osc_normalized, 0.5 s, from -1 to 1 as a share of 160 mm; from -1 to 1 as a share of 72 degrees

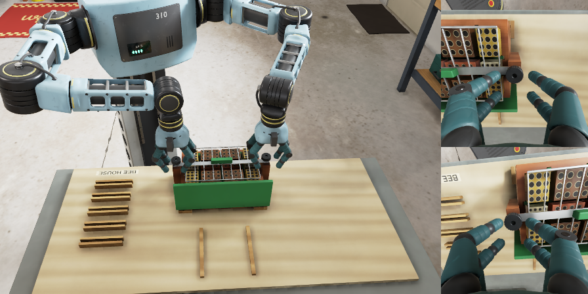R 433 -71 991, 0 0 -100, 49 87 0, 32, tips 18 -24 131, 19 24 131, -19 23 131, -19 -24 131. L 536 156 992, -1 0 -100, 43 90 0, 40, tips 18 28 131, 19 -28 131, -19 -29 131, -19 29 131. Base. Camera 1101 -291 1681, -65 35 -67, 47 88 0

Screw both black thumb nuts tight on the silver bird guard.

[-0.014, -0.023, -0.005, 0.000, 0.001, -0.146, 0.77, 0.000, 0.057, -0.016, 0.000, -0.084, -0.022, 0.000, -0.077, -0.022, 0.000, 0.081, -0.022, -0.013, -0.016, -0.015, -0.005, -0.005, -0.144, 0.59, 0.000, -0.029, -0.003, 0.000, 0.036, 0.000, 0.000, 0.041, 0.000, 0.000, -0.036, 0.000, 0.000, 0.000, 0.000]
